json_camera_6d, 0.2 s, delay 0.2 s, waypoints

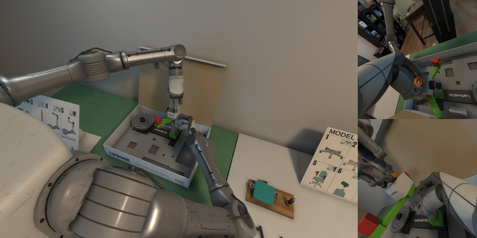R -24 11 977, -88 -14 44, 42 -65 63, 18, tips 16 34 134, 26 68 135, 8 68 135, -11 47 60. L -25 -62 904, -1 70 71, -9 -71 70, 33, tips 15 -27 133, 26 -75 135, 6 -76 135, -11 -47 60. Base. Camera 1678, 2 -70 -72
{"right": {"position": [-0.024, 0.011, 0.977], "rotation": [-0.200, -0.747, -0.634, 0.421, -0.650, 0.633], "gripper": 0.018, "thumb": [0.016, 0.034, 0.134], "index": [0.026, 0.068, 0.135], "middle": [0.008, 0.068, 0.135], "ring": [-0.011, 0.047, 0.060]}, "left": {"position": [-0.025, -0.062, 0.904], "rotation": [-0.996, 0.056, -0.072, -0.090, -0.712, 0.696], "gripper": 0.033, "thumb": [0.015, -0.027, 0.133], "index": [0.026, -0.075, 0.135], "middle": [0.006, -0.076, 0.135], "ring": [-0.011, -0.047, 0.060]}, "base": [0.000, 0.000, 0.000]}

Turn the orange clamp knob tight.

{"right": {"position": [-0.023, 0.011, 0.977], "rotation": [-0.200, -0.747, -0.634, 0.421, -0.650, 0.633], "gripper": 0.004, "thumb": [0.017, 0.065, 0.121], "index": [0.024, 0.055, 0.130], "middle": [0.006, 0.053, 0.129], "ring": [-0.011, 0.047, 0.060]}, "left": {"position": [-0.024, -0.061, 0.904], "rotation": [-0.984, 0.116, -0.134, -0.177, -0.705, 0.687], "gripper": 0.041, "thumb": [0.013, -0.022, 0.134], "index": [0.026, -0.078, 0.135], "middle": [0.006, -0.080, 0.135], "ring": [-0.011, -0.044, 0.071]}, "base": [0.000, 0.000, 0.000]}
